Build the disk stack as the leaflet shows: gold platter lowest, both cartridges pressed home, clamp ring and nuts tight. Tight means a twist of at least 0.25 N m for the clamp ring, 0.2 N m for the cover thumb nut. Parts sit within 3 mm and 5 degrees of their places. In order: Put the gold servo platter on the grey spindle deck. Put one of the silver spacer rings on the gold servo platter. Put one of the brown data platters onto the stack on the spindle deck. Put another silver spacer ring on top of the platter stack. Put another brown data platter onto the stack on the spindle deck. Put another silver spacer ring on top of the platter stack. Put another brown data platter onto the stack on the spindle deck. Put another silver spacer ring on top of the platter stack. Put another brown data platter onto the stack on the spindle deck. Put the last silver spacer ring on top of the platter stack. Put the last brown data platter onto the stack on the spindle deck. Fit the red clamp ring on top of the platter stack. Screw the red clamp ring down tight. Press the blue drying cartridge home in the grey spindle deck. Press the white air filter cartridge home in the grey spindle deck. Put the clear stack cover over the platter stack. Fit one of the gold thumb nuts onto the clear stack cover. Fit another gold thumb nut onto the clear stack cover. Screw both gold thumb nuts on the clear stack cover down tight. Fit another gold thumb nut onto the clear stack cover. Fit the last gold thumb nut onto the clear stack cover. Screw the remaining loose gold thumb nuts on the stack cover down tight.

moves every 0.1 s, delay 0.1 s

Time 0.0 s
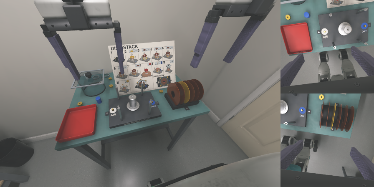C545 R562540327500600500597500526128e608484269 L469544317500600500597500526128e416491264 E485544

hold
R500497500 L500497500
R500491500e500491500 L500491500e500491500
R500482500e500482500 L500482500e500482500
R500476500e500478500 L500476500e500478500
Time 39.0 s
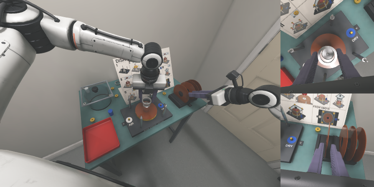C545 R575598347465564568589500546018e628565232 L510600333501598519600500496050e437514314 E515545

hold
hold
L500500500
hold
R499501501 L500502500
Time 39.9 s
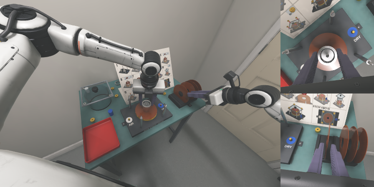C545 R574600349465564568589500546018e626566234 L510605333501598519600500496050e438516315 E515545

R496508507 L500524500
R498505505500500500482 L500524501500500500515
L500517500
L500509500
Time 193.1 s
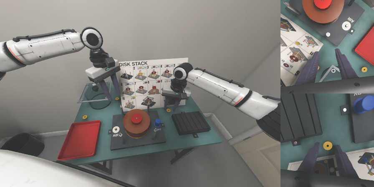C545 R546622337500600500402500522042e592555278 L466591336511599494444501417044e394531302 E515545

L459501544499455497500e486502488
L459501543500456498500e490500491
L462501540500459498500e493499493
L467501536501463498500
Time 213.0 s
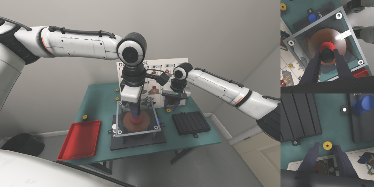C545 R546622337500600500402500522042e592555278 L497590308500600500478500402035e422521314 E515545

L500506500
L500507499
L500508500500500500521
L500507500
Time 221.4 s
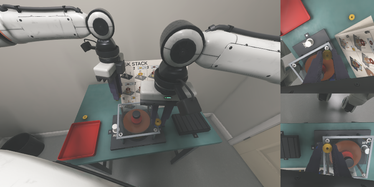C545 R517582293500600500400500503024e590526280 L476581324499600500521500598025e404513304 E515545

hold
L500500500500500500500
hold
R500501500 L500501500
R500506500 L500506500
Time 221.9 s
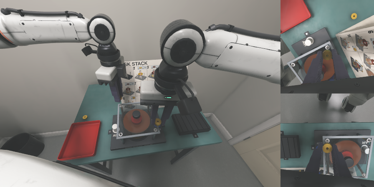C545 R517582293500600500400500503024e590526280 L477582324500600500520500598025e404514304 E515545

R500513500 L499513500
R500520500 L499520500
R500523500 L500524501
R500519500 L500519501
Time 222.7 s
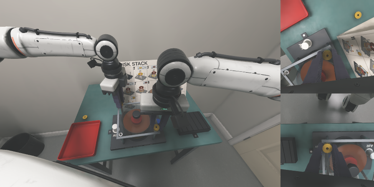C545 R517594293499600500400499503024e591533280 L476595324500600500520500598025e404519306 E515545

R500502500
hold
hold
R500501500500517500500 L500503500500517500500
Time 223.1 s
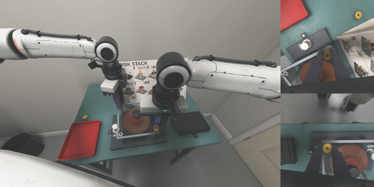C545 R517595293500600500400500503024e591533280 L476595324500600500520500598025e404519306 E515545

R501501500500535500500e500495499 L500503500500536500500e500501500
R501501500500546500500 L500503500500547500500
R501501500500552500500 L500503500500553500500
R501501500499555500500 L500503500500556500500
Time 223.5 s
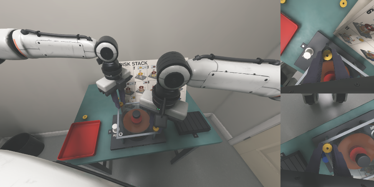C545 R517595293500600501421499561024e591531280 L476595324500600500575500566025e404520306 E515545

R501501500499556500500e500494499 L500503500500556500500e502504502
R501501500500556500500 L500503500500556500500
R500501499500555500500 L500503500500556500500
R500501499500554500500 L500503500499556500500e500504501
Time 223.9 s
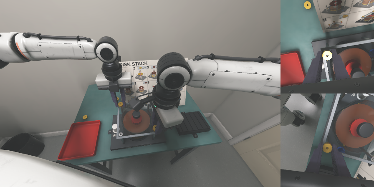C545 R517595293500600500492500600023e591529280 L476595324500600500599500489025e403523307 E515545

R500501500500555500500 L500503500500556500500
R500501500500555500500e499492499 L500503500500556500500
R499501500500555500500 L500503500500556500500
R499501500500555500500 L500503500500556501500e502504502
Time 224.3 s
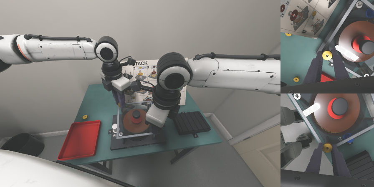C545 R517595293500600500560500580023e591527280 L476595324500600500567500426025e403524307 E515545

R499501500500555500500 L500503500500556501500
R499501500500554500500 L500503500500556500500e502502501
R499501501500554500500 L500503500500557500500
R500501501500555500500e498492499 L500503500500557500500
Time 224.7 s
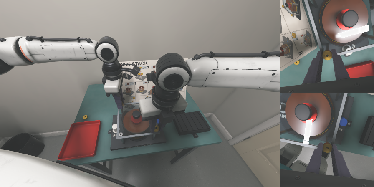C545 R517595293500600500599500511023e591525279 L476595324500600500490500400025e403525307 E515545

R500501501500555500500 L500503500500556500500
R500501501500555500500 L500503500500556500500
R500501501500555500500e499490498 L500503500500556500500e499502500
R500501501500555500500 L500503500500556500500
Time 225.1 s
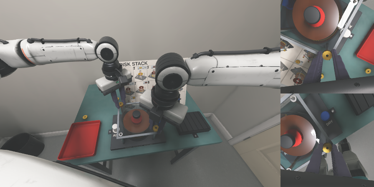C545 R516595293500600500575500434023e590522279 L477595324500600500420500441025e403527307 E515545

R500501501500552500512 L500503500499553500510
R501501501500538500500 L500503500499539500500
R501501501500521500500 L500503500500522500500
R501501500500509500500 L500503500500510500500
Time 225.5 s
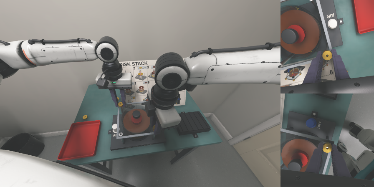C545 R517595293500600500518500402033e589518278 L476596324500600500400500504035e403529308 E515545

hold
hold
hold
hold
hold
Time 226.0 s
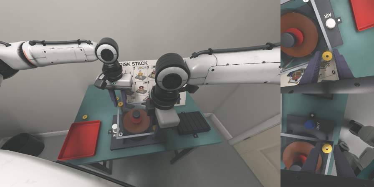C545 R516595293500600500516500401035e590518278 L476596324500600500400500507035e403529307 E515545

R500500500500482500500 L500500500500482500500e502496500
R500500500500464500500 L500500500500464500500
R501500500500452500500e501505501 L500500500500452500500
R501500500500446500500 L500500500500446501500
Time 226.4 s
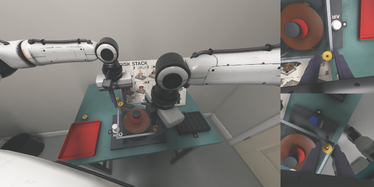C545 R517595293500600500558500418035e590520278 L476596324500600500407500463035e403528307 E515545

R500500500500444500500 L500500500500444501500
R500501500500443500500 L500500500500443500500e500495499
R500501500500443500500 L500500500501443500500
R500500500500443500500e500505501 L500500500501443500500
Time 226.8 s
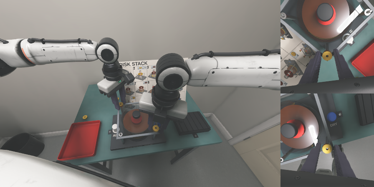C545 R517595293500600500599500490035e591524279 L476596324500600500467500405035e403526307 E515545

R501500500500443500500 L500500500500443500500
R500500501500443500500 L500500500500443500500e500494499
R500500501500443500500 L500500500500443500500
R500500500500443500500 L500500500500444500500
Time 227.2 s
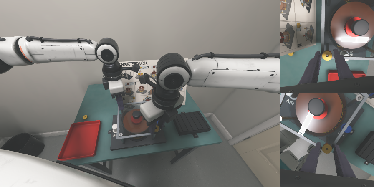C545 R517595293500600500580500560035e591526279 L476596324500600501541501409035e403525307 E515545

R500500499500443500500e499504501 L500500500500444500500
R500500500501443500500 L500500500500443500500
R500500500501443500500 L500500500500443500500e500495499
R500501500500444500500 L500500500500443500500
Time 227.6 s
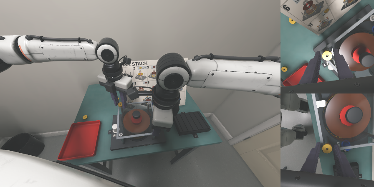C545 R517595293500600500496500600035e591529280 L476596324500600500598500481035e404523307 E515545

R500500500500444500500 L500500500500443500500
R500500500500443500500e499503501 L500500500500443500500e501494499
R500500500500443500500 L500500500500443500500
R500500500500443500500 L500500500500443500500
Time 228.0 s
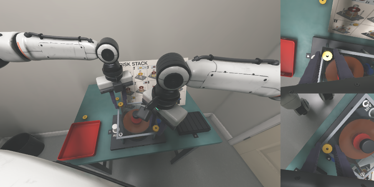C545 R517595293500600500422500563035e591532280 L476596324499600500579501562035e404521307 E515545

R500500500501443500500 L500500500500443500500e499494498
R500500500501446500465 L500500500501446500465
R500500500500461500500 L500500500501461500500
R500500500500478500500e500500500 L500500500500478500500
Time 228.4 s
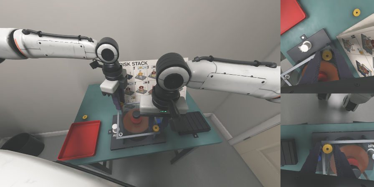C545 R517595293500600500400500498035e591533280 L476596324499600500520500598035e404519306 E515545

R500500500500491500500 L500500500500491500500
R500500500500497500500
L500500500500500500500
hold
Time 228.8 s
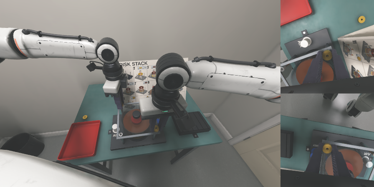C545 R517595293500600500401500484023e591533280 L476596324500600500508500600025e404519306 E515545

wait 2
R500501500500518500500 L500500500500518500500
R500501500500537500500 L500500500500537500500
R500501500500549500500e500494499 L500500500500548500500e498503500
R500501500500555500500 L500500500500554500500
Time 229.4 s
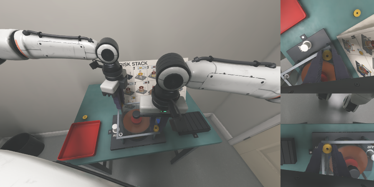C545 R517595293500600500401500511023e591533280 L476596324500600500534500594025e404520306 E515545

R500501500500557500500 L500500500499557500500
R500501500500557500500 L500500500499557500500e499504501
R500501500500557500500 L500500500500557500500
R500501500500557500500e501493499 L500500500500557500500
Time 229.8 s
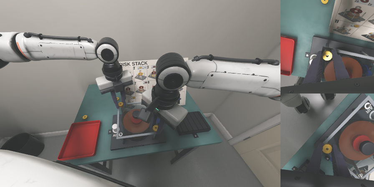C545 R517595293500600500442500581023e591531280 L476596324500600500592500538025e404522306 E515545

R500501500500557500500 L500500500499557500500
R500501500500557500500 L500500500499557500500e501503501
R500501500500558500500 L500500500500557500500
R500501500500558500500 L500500500500558500500
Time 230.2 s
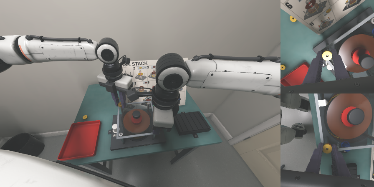C545 R517595293500600500534500594023e591528280 L476596324500600500584500446025e403524307 E515545

R500501500500557500500e500493499 L500500500500558500500e500502500
R500501500500557500500 L500500500500557500500
R500501500500557500500 L500500500499557500500
R500501500500557500500e500492499 L500500500499557500500e499503500
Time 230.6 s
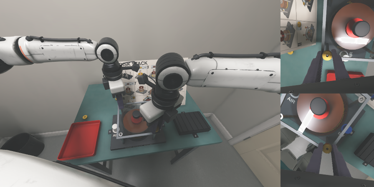C545 R517595293500600500593500536023e591525279 L476596324500600500513500401025e403526307 E515545

R500501500500557500500 L500500500500557500500
R500501500500557500500 L500500500500557500500
R500501500500557500500 L500500500499558500500e499501500
R500501500500558500500 L500500500499558500500
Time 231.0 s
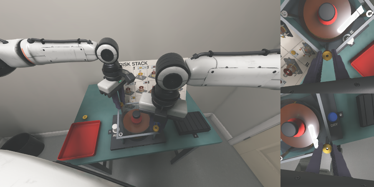C545 R517595293500600500593500462023e590523279 L476596324500600500442500418025e403527307 E515545

R500501500500558500500e498489498 L500500500500557500500
R500501500500554500512 L500500500500554500510
R500501500500539500500 L500500500499539500500
R500501500500522500500 L500500500499522500500
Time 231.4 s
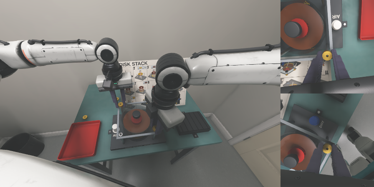C545 R517595293500600500533500406023e590519278 L476596324500600500401500490025e403528307 E515545

R500501500500510500500 L500500500500510500500
hold
hold
hold
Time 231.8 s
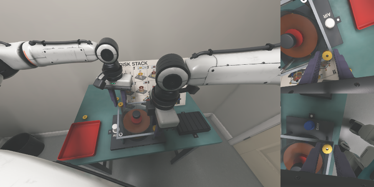C545 R517596293500600500513500401035e590518278 L476596324500600500401500510035e403529308 E515545

hold
R500499500500482500500 L500500500500482500500
R500499500500463500500 L500500500500463500500e502496500
R500500500500452500500 L500500500500452500500
R501501500500446500500 L500500500500447500500
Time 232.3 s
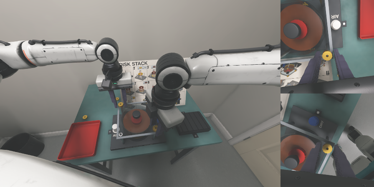C545 R517595293500600500555500417035e590521279 L476596324500600500406500465035e403528307 E515545

R500500500500444500500e501506501 L500501500500444501500e501495500
R500500500500443500500 L500500500500443501500
R500500500500443500500 L500499500500443500500
R500500500500443500500 L500500500500443500500e499496499
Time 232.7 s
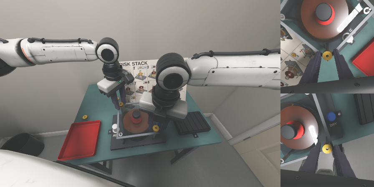C545 R517595293500600500599500487035e591524279 L476596324500600500464500407035e403526307 E515545

R500500500500443500500 L500501500500443500500
R500500500500443500500e500504501 L500500500500443500500
R500501500500443500500 L500500500500443500500
R500501500500443500500 L500500500500443500500
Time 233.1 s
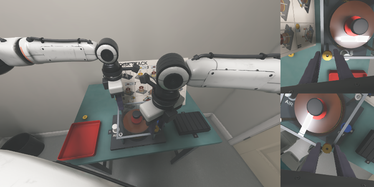C545 R517596293500600500581500558035e591526279 L476596324500600500538500407035e403525307 E515545

R500500500500443500500 L500500500500443501500e502495500
R500500500501444500500 L500500500500443501500
R500500500501444500500e501503500 L500500500500443500500
R500500500500443500500 L500500500500444500500e501494499
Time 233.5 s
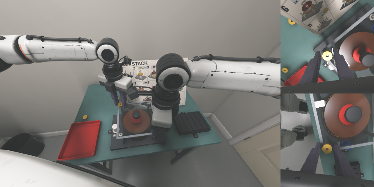C545 R517596293500600500510500600035e591529280 L476596324499600500595501468035e404524307 E515545

R500500500500443500500 L500500500500444500500
R500500500500443500500 L501500500500443500500
R500500500500443500500 L500500499500443500500e500495499
R500500500500443500500 L500500500501443500500
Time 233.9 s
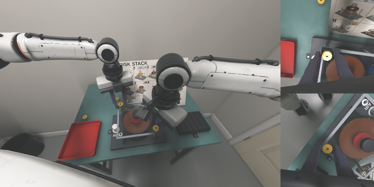C545 R517596293500600500431500572035e591531280 L477596324500600500586500550035e404522307 E515545

R500500500500443500500 L500500500501443500500
R500500500500446500465e500501500 L500500500500446500465e501496499
R500500501500461500500 L500500500500461500500
R500500500500478500500 L500500500500478500500
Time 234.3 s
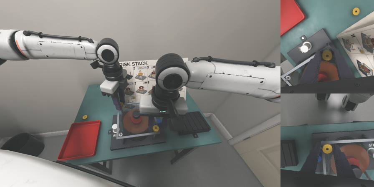C545 R517595293500600500400500500035e591533280 L476596324500600500523500597035e404520306 E515545

R500500500500491500500 L500500500500490500500
R500500500500497500500
hold
hold
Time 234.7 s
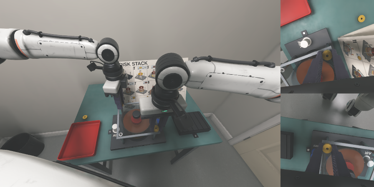C545 R517595293500600500401500487023e590533280 L477596324500600500510500600025e404519306 E515545

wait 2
R500500500500518500500 L500500500500518500500
R500500500500537500500 L500500500500537500500
R500500500500548500500 L500500500500548500500e499502500
R500500500500554500500 L500500500500554500500
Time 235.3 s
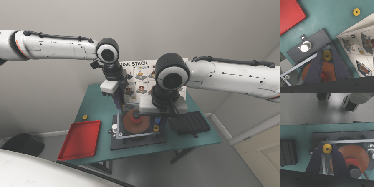C545 R517595293500600500403500523023e591533280 L477596324500600500544500590025e404520306 E515545

R500500500500557500500e501493499 L500500500500557500500
R500500500500557500500 L500500500499557500500
R500500500500557500500 L500500500499556500500e500504501
R500500500500557500500 L500500500499556500500
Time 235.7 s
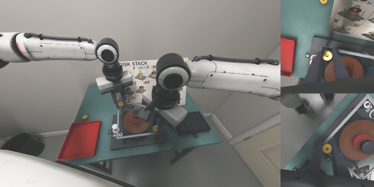C545 R517596293500600500443500582023e591531280 L476596324500600500593500536025e404522307 E515545

R500500500500557500500 L500500500500557500500e499502500
R500500500500557500500 L500500500500557500500
R500500500500557500500e499491499 L500500500500557500500
R500500500500557500500 L500500500499557500500
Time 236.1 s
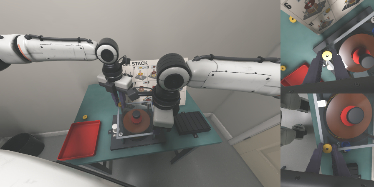C545 R517596293500600500535500594023e591528280 L476596324500600500583500445025e403524307 E515545

R500500501500557500500 L500500500499557500500
R500500501500557500500 L500500500500557500500e499502500
R500500501500557499500 L501500500500557500500
R500500501500557500500 L501500500499557500500
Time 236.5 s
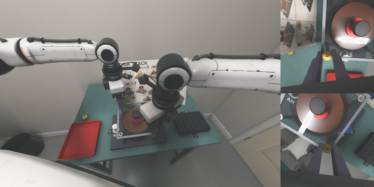C545 R517596293500600500594500534023e591526279 L476596324499600500513500401025e403526307 E515545

R500500501500557500500e499491499 L501500500499557500500e500502500
R500500501500557500500 L501500500499557500500
R500500501500557500500 L500500500499557500500
R501500501500557500500 L500500500499557500500e499502500
